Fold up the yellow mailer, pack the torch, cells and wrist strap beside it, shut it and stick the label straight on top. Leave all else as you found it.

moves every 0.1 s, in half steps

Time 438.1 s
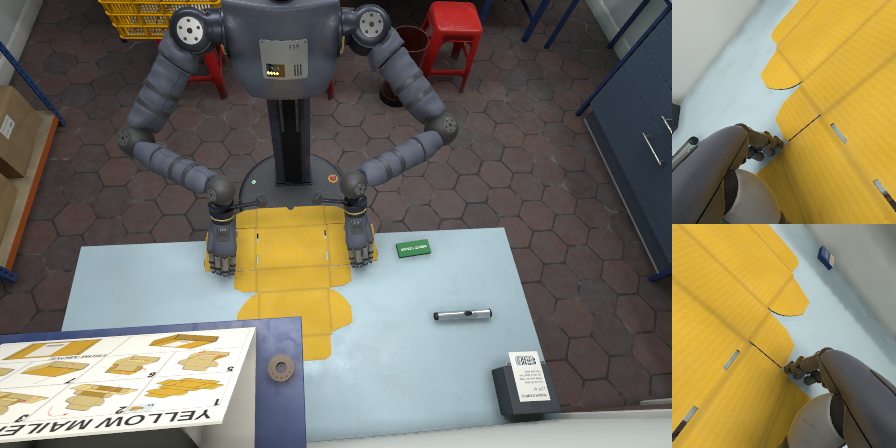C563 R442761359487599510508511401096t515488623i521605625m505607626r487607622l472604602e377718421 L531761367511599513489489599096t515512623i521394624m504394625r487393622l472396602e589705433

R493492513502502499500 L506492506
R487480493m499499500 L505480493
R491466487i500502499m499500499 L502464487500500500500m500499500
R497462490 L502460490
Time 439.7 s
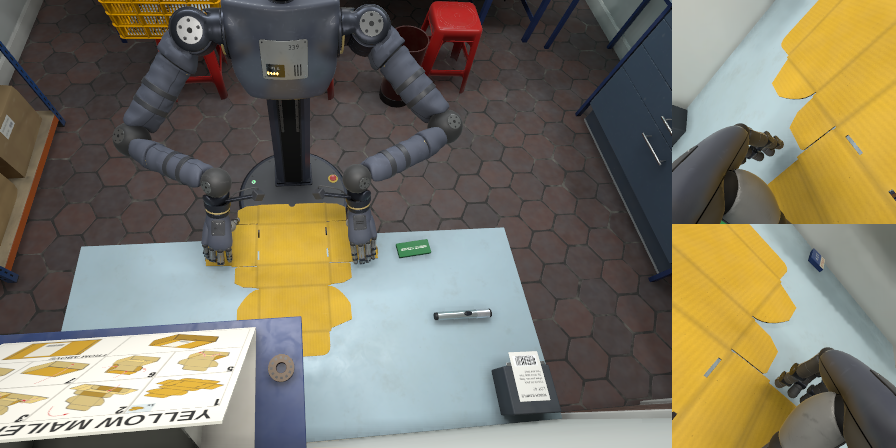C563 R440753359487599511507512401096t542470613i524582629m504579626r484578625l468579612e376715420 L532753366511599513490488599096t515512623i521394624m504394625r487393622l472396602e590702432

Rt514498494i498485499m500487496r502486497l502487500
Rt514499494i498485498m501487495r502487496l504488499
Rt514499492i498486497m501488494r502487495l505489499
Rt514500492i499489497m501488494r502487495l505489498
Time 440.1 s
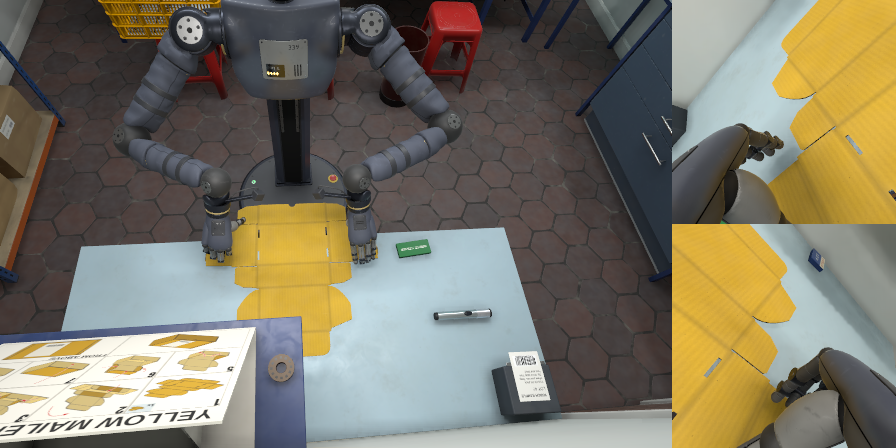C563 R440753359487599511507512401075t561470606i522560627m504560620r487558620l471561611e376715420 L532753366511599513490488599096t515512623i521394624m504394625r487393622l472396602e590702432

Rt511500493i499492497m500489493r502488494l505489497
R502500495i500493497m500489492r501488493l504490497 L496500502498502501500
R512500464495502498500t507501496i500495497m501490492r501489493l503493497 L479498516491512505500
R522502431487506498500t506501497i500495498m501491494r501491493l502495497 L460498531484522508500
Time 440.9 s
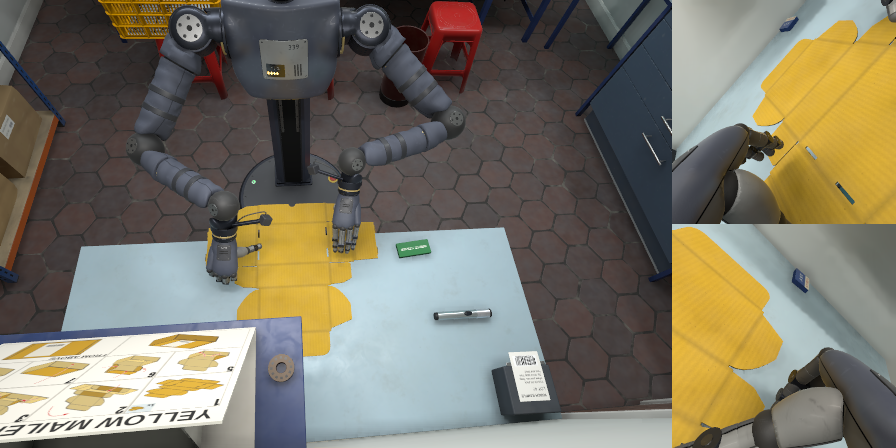C563 R447754337491600500502500400052t584474592i520545620m506538605r490537604l478544605e388715412 L519752375503600493515506599096t515512623i521394624m504394625r487393622l472396602e594704438

R526502416484506495500t511503490i500497497l501498498 L451498535481526510500
R527500415484506495500t509503492i500497497l502498497 L453498534481526510500
R527502415482506496500t509504491i500497497l502498497 L454498533481528510500
R527502415482506496500t509503489i500497497l502498497 L456500532481526510500
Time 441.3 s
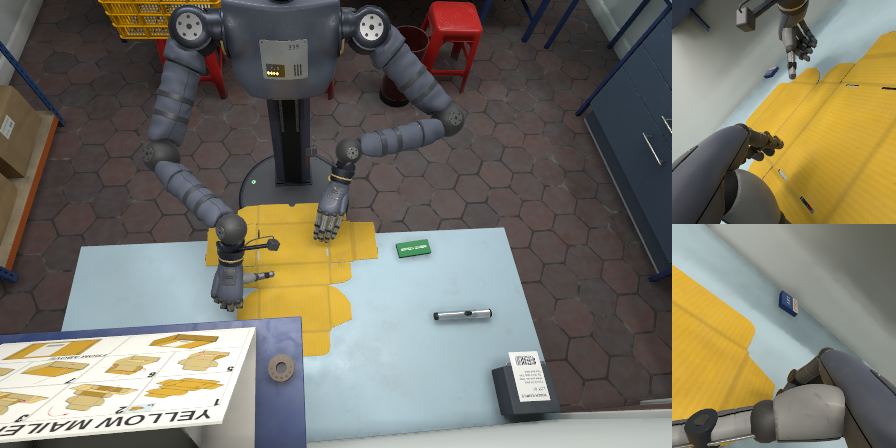C563 R453755318494599489497489401044t598480582i520541616m506537605r490536602l479542601e400714406 L507752382493597478534523591096t515512623i521394624m504394625r487393622l472396602e595708444

R526502416484506495500t508502488i499497497l502497497 L469516523486518508500
R526500416484506495500t508503488i499498497l502497497e564474471 L482528514493510504500
R527502415484504495500t507503488i499498497l502498497 L492522506
R526502421485504497500t506504489i499498497l502499497
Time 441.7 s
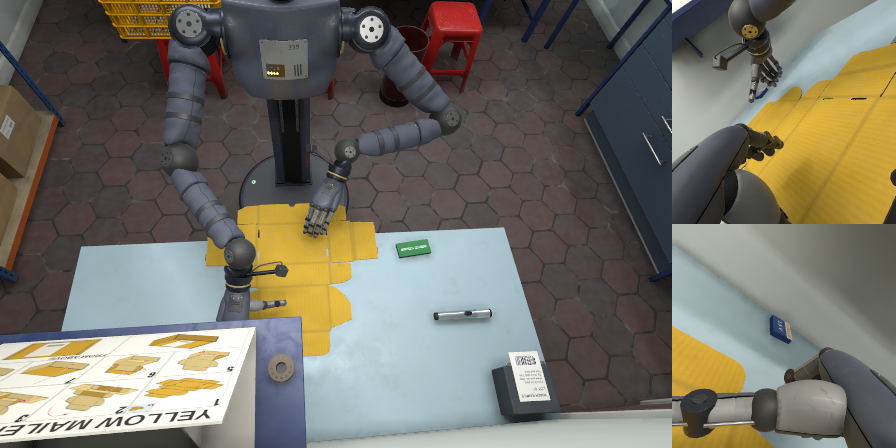C563 R459755302497598480493480402038t608485569i519538612m506537605r490536602l479538598e415709399 L503755385487595472541531586096t515512623i521394624m504394625r487393622l472396602e595712447

R516500453490504498500t506504487i500498497l502500498
Rt505504489i500498497l503500498
Rt504503492i500499497l503500497
R497500499t503504492i500499497
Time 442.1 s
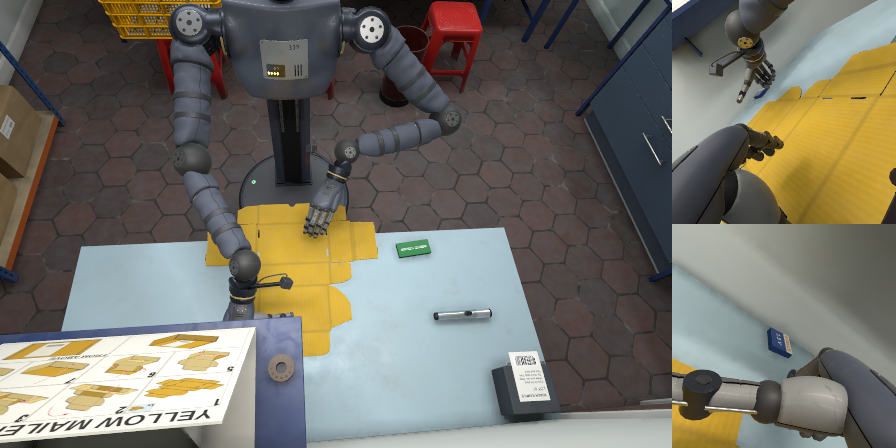C563 R462755293497597475491475404031t615490554i519535608m506537605r490536602l480536595e422706397 L503756385487595472541531586096t515512623i521394624m504394625r487393622l472396602e595712448

Rt503504490i501499497l503500497
Rt503503489i501498496l503500497
Rl503500497
Rt502502494i500499498l502500497
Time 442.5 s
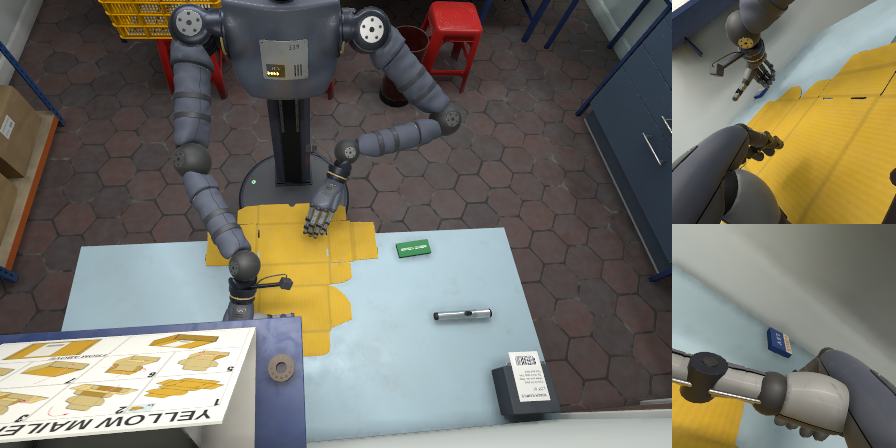C563 R462755293497597475491474404025t620496542i520534604m506537605r490536602l482535591e422706397 L503756385487595472541531586096t515512623i521394624m504394625r487393622l472396602e595712447

R499506503l502500497 L500506500
R500518504504500498500l502501498 L502520499
R500526504506500499500l502502498 L500530500
R500526504506500499500 L500532500
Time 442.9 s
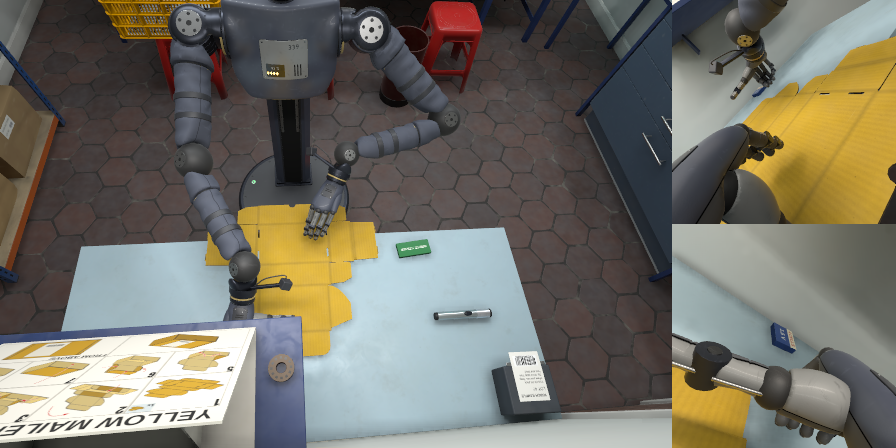C563 R461758294498597476490476403018t622502540i520533603m506537605r490536602l481532586e424707398 L503758385487595472541531586096t515512623i521394624m504394625r487393622l472396602e594713448

R498526505506500499500l503503499 L500526500e499504503
R499526507506500499500l503503498
R499518514506500499500 L500502500
R497510524507500501500
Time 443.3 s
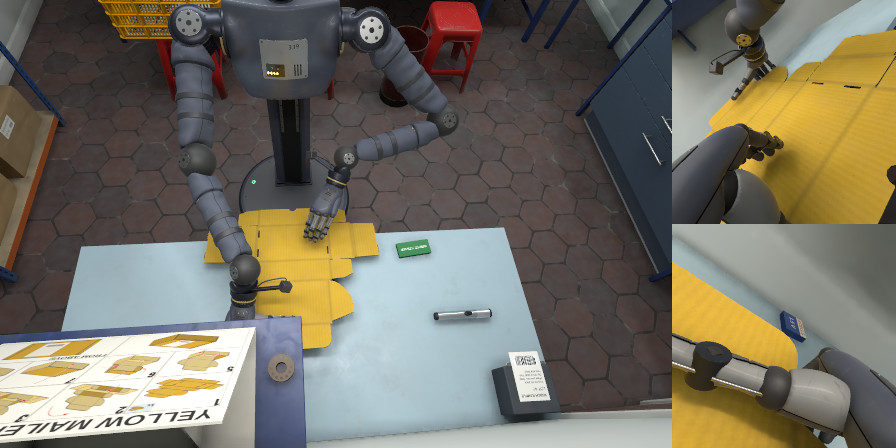C563 R461764296499598481490481402019t622502540i520533603m506537605r490536602l482532582e425708398 L503763385487595472541530586096t515512623i521394624m504394625r487393622l472396602e594714449

R495504532507500501500
R494502535506500499500
R493502529 L497492499503494501500
R496500514 L495480496510482497500
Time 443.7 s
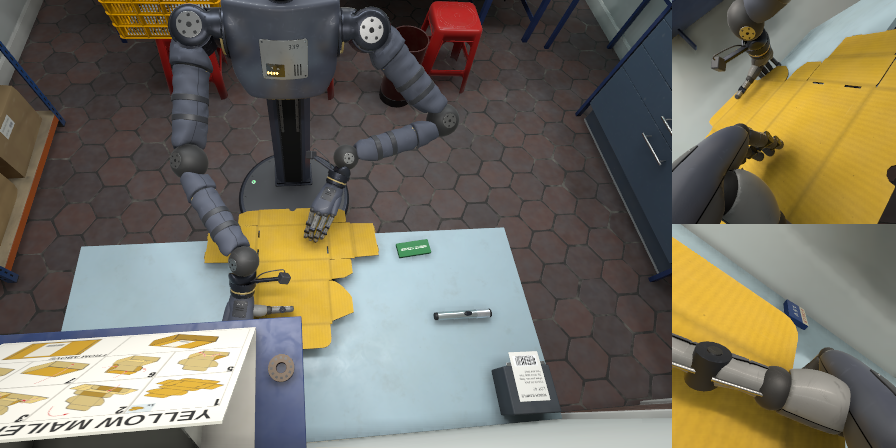C563 R460764303499599485490485402019t622501540i520533603m506537605r490536602l482533582e418712401 L503762385488595473539530587096t515512623i521394624m504394625r487393622l472396602e594714448

L493474495515474494500
L492480498520474494500
L490490498521476493500
L490498498523478492500
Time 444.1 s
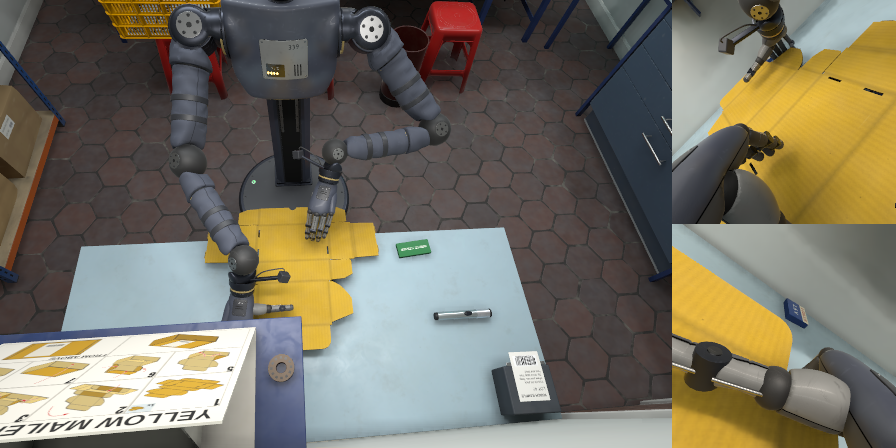C563 R460764303499599486490485402019t622501540i520533603m506537605r490536602l482533582e417712401 L501758384496599485523516596096t515512623i521394624m504394625r487393622l472396602e586716441

L491508500522482495500
L493514499519486497500
R500480504 L496520500514490497500
R500444513 L497524499508492498500
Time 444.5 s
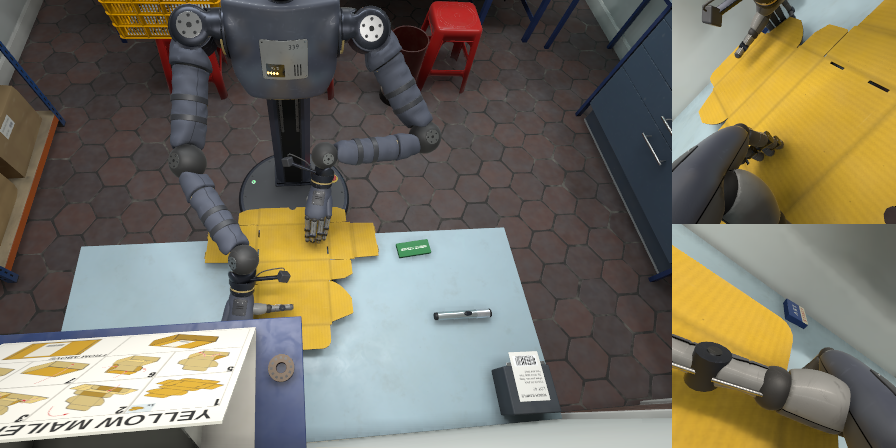C563 R460763303499599486490486402019t622501540i520533603m506537605r490536602l482533582e417712401 L500761385500600499512501599096t515512623i521394624m504394625r487393622l472396602e580719436

R499418523l502504502e459486495 L498524501506496499500
R498414530500498500500l501505503
R497422538498492501500l501505502
R499428546496486500500l502505501
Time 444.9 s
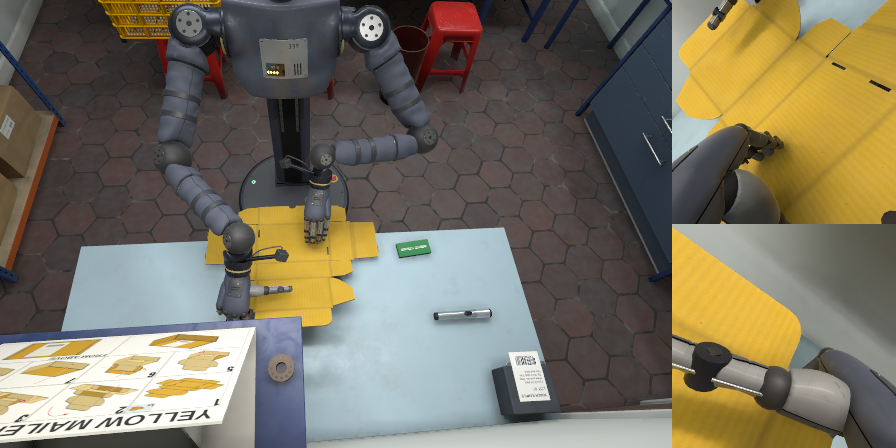C563 R460747309499599484492484402019t621501540i520533603m506537605r490536602l480534584e407710401 L499761385500600498510502600096t515512623i521394624m503393624r487393622l472396602e579720436

R499434553492482502500 Lm501500502
R499442562489478501500l504503499
R499454566490472498500i499499498l504501499 Lm501500503
R500468564495468498500i499498497l505500500e433496527
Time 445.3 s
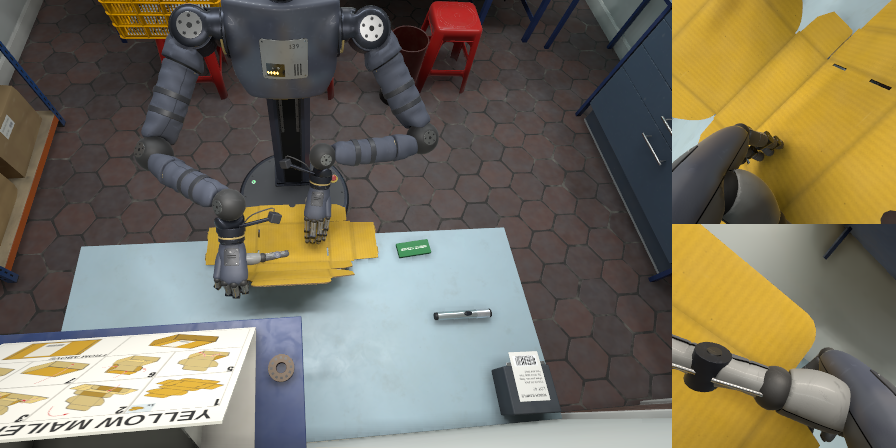C563 R459732324502597476509476403020t621501540i520534604m506537605r490536602l480535582e393711406 L499762385500600498510502600096t515512623i521394624m504393625r487393622l472396602e579720436

R500476559497466499500i499497495
R500480559497464499500i499496495
R500482559499464498500i500496495 Lm501501501
R499484557499464498500i501497498
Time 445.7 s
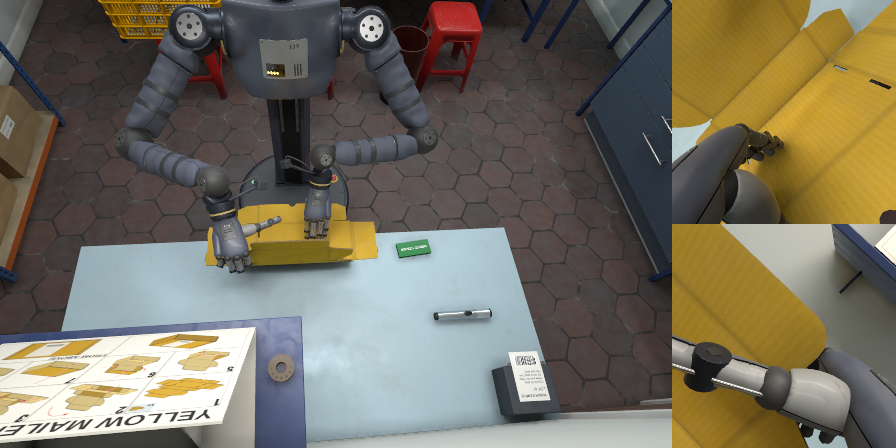C563 R460727336509596474531473409019t621501540i519532601m506537605r490536602l481533582e380709412 L499762385500600498510502600096t515512623i521394624m504393626r487393622l472396602e579720436

R499490557496464497500i501499500
R500494559495464496500i501501503
R501502561495464496500i501502505 Lm502500501
R501508561495466496500i500503505
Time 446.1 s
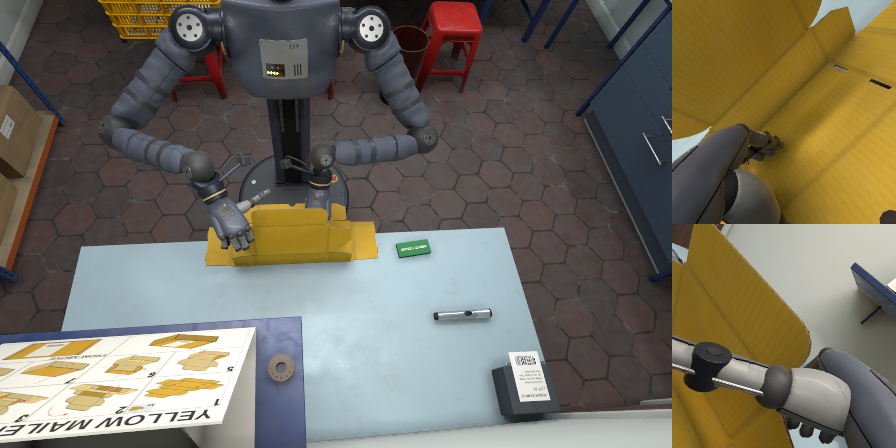C563 R460725351519595474557468424020t621500540i520533603m506537605r490536602l481533582e369707420 L499762385500600498510502600096t515512623i521394624m504394625r487393622l472396602e579720436

R499516566495466496500i499503503
R497524572496466493500i499502499
R495518571497470495500e453474543 Lm501501501
R491498564498478496500i499499496e459466533 Le500496496
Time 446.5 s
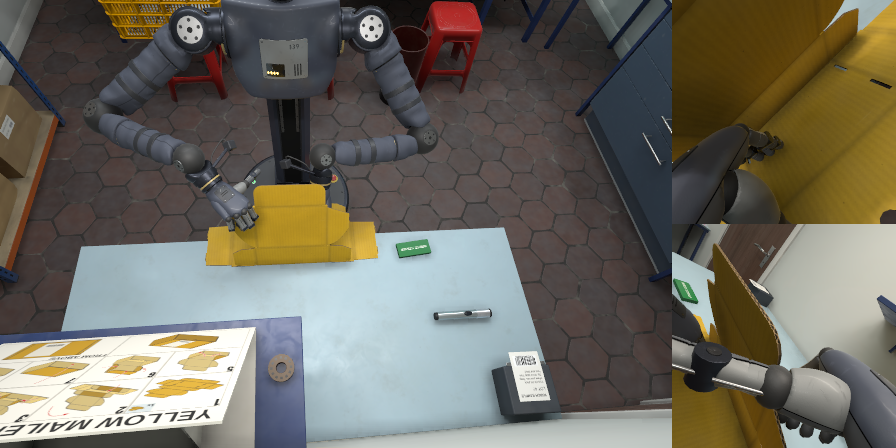C563 R459728367528593477572463442022t621500540i519536605m506537605r490536602l481533582e358703430 L499762385500600498509502600096t515512623i521394624m504393625r487393622l472396602e579720436

R477478542500482500500i499496494
R455468513505484504500i500494493
R454470495505488504500i501496497
R476484493504494503500i501500502
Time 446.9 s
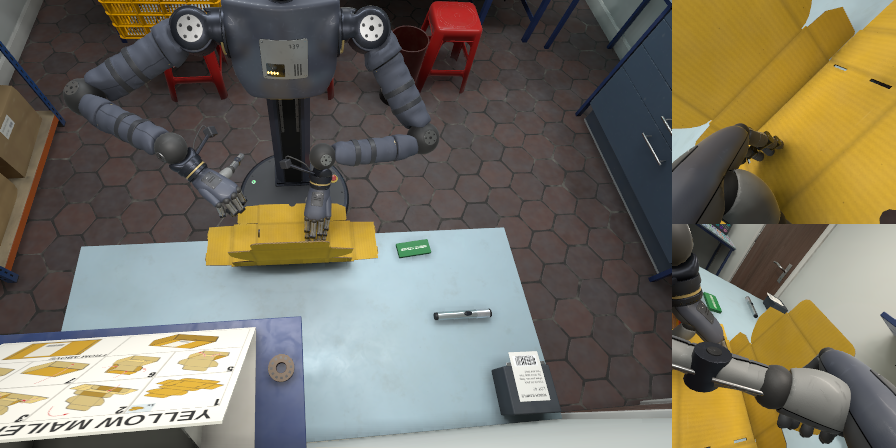C563 R452722373529594481579465450019t621500539i519531598m506537605r490536602l481533582e351693435 L499762385500600498510502600096t515512623i521394624m504393625r487393622l472396602e579719435

hold
Ri500502503
R501502497500500500500
hold
hold
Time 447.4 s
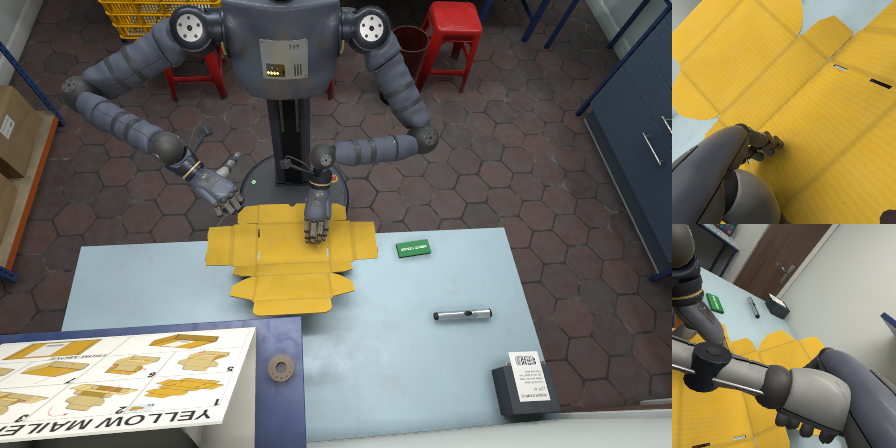C563 R451722373529594482580466451020t621500539i520533602m506537605r490536602l481533582e351692435 L499762385500600498510502600096t515512623i521394624m504393625r487393622l472396602e579719435

hold
R500502496
R502504495 Lm501502501
hold
R500502496
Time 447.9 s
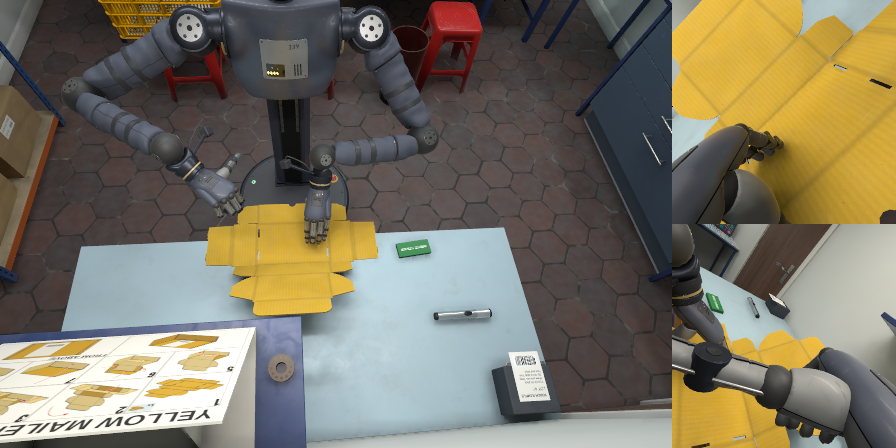C563 R451722372529594482580466451020t621500539i520533602m506537605r490536602l481533582e351692435 L499762385500600498510502600096t515512623i521394624m504393625r487393622l472396602e579719435

hold
Lm501502502
R501506497501498502500t495494516i501519515m499516512r499516512l498509514
R505528493502486508500t477488547i501564523m498558520r498562520l490541529
R510552488501476515500t450486566i501569518m499565517r498565517l492565519
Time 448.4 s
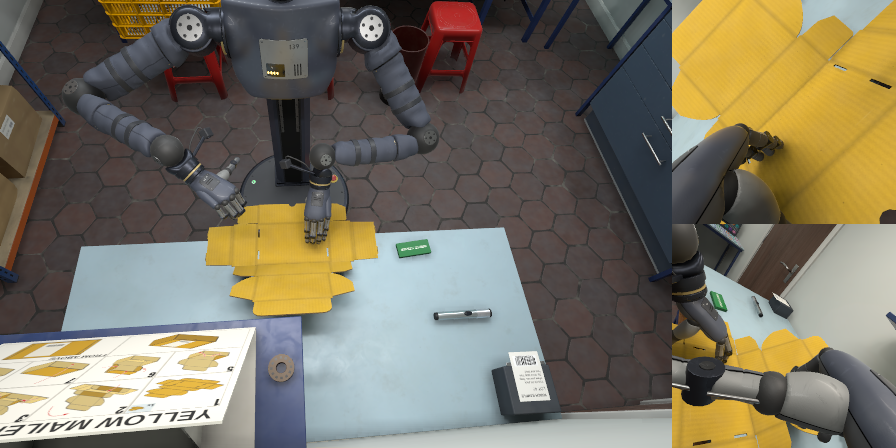C563 R451723372528594482581467452035t619496549i520544613m505547613r489546610l474537593e352693433 L499762385500600498510502600096t515512623i521394624m504393625r487393622l472396602e579719435

R515564485500472518500t422492561m500542506l499554503
R515566485500470518500t418501537m500519499r500518498l500526494
R514564488502470517500l501512494
R512566489503470519500
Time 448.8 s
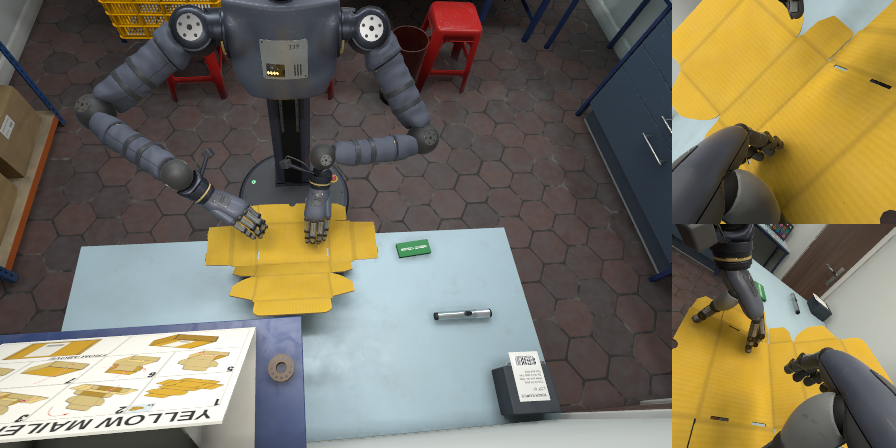C563 R454739370517598489595480474096t523486623i521605624m504605626r488606622l472599605e359699426 L499762385500600498510502600096t515512623i521394624m504393625r487393622l472396602e579719435

R515566485501470520500t492501500r500501500
R518566483499470519500
R522566482498472517500t499500500
R524564481498476513500 L501514502
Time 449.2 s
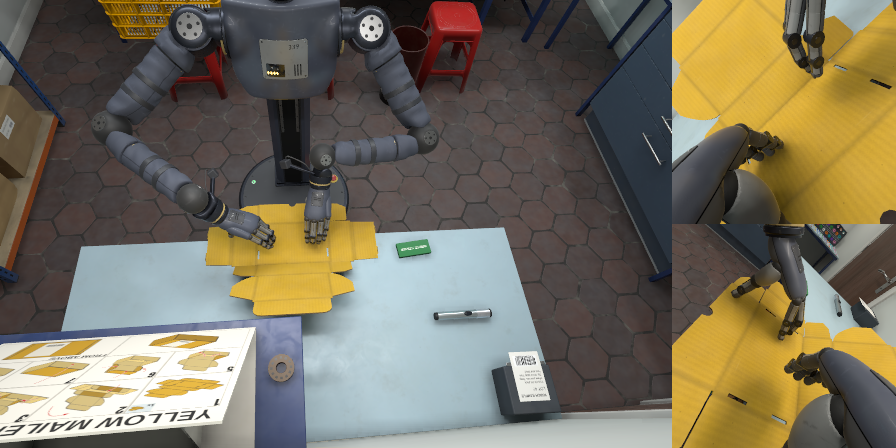C563 R458753367506600492600494496096t515488623i521605624m504606625r488607622l472604602e369705418 L499762385500600498510502600096t515512623i521394624m504393625r487393622l472396602e579719435

R517552484498484508500 L499492503506500499500m501502501
R507540492500492504500 L498468505503502501500
R502532499 L492460511490504503500m500501500
R501526502 L487468523477504503500m499499499
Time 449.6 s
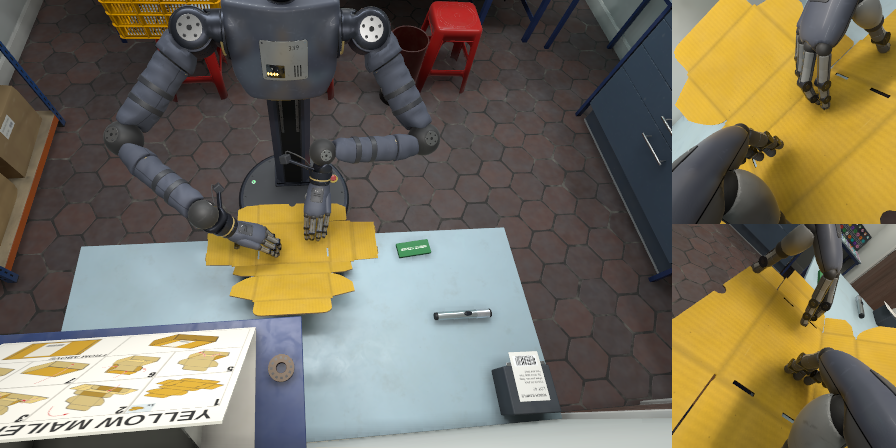C563 R460762364503600492600498505096t515487623i521605624m504606625r488607622l472604602e375708415 L499757385500600498510502599096t515512623i521394624m505395626r487393622l472396602e580718435

R499524503 L485480531468504504500
Rm500502501 L484490529466506504500e509516529
Rt501502501m501502501 L482494526465506507500e509516529
R496524502t501503501m501503501 L482494526465506507500
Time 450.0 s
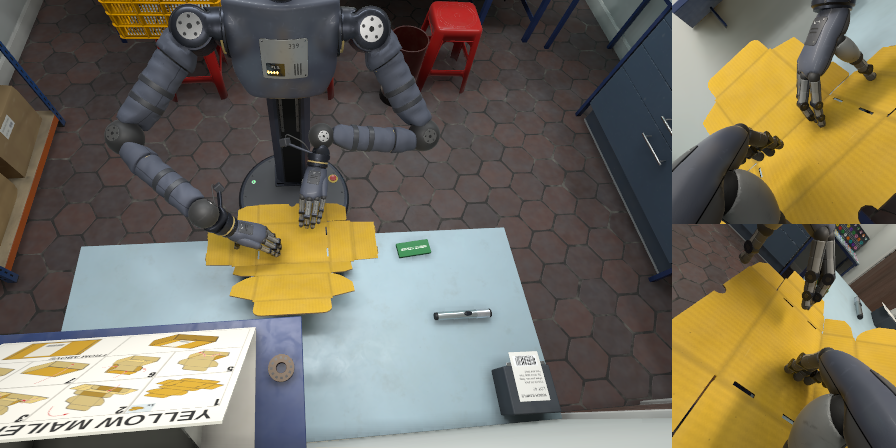C563 R460762364504599491600497504096t515486622i521605624m504604625r488607622l472604602e375708415 L495753392495595470514530594096t515512623i521394624m504394625r487393622l472396602e581722440

R496524502 L485496526464506505500
R496524502502500504500t501504501m501504501 L486498525464506505500
L489504522465506507500
Rt501504501m501504501 L490510519464506508500
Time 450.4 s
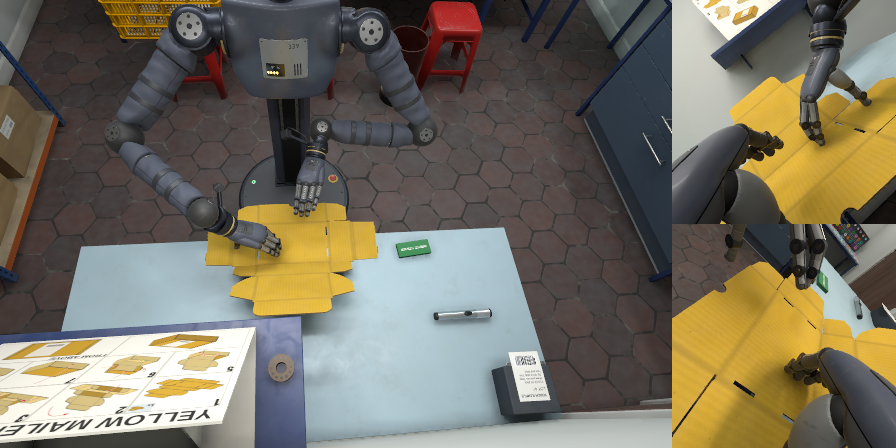C563 R460762364503599490600497504096t515486622i521605624m504605625r488607622l472604602e375708415 L491751397489584446516555582096t515512623i521394624m504394625r487393622l472396602e582727449

Rt501504501 L491514516464506508500e505512531
Rm501504500 L491516516464506508500e502510524
Rt501505501m501505500 L492518515464506508500e498512522
Rt501506501 L491518514465508507500
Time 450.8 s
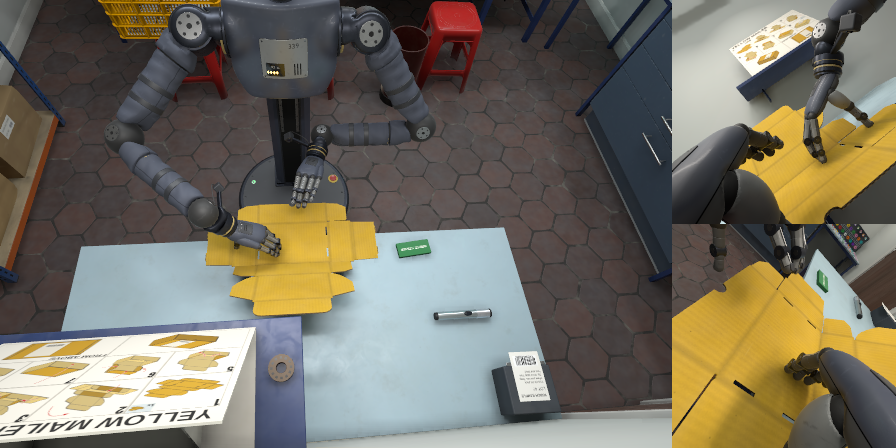C563 R460762364503599490600497504096t515487622i521605624m504606625r488607622l472604602e375708415 L489754400483567428515574565096t515512623i521394624m504394625r487393622l472396602e582730455

Rt501505501 L495516503472506506500
Rm500504501 L498512488479504507500
L500502470488502504500
L502486461
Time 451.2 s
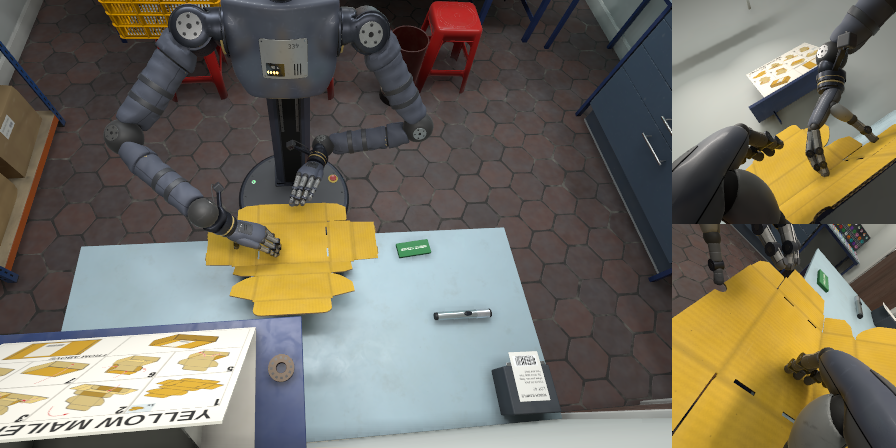C563 R460762364503599490600497504096t515488622i521605624m504607625r488607622l472604602e375708415 L488755399477550417514587548096t515512623i521394624m504394625r487393622l472396602e581731456

L504464464502500499500
L502446470506500499500e514480479
L502440458514500497500t499495502e513474468
L500446445520500494500t499492503e509472461
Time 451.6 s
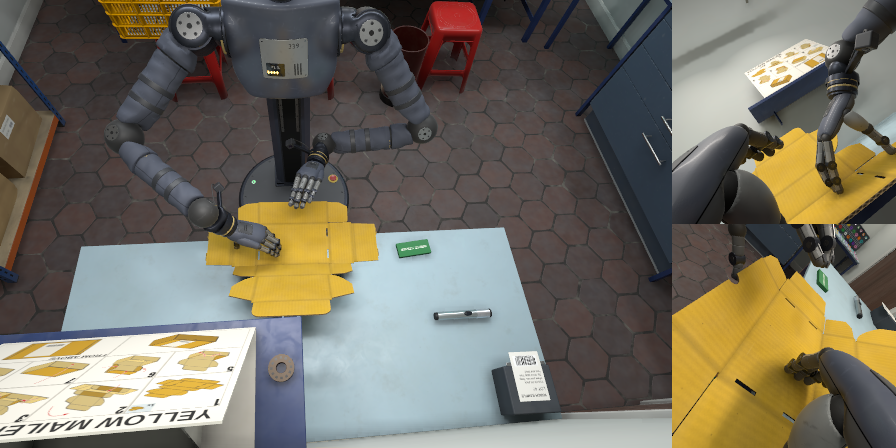C563 R460762364503599490600497504096t515488622i521605624m502607626r488607622l472604602e375708415 L488746392477555420515583553096t515520620i521394624m504394625r487393622l472396602e583727451

L500458432523500492500t500489504e503470455
Rm503503500 L500472428526498493500t500487505e497470452
L503492442528496492500t500487504e493474456
Rm503502499 L503508460531496490500t500488504
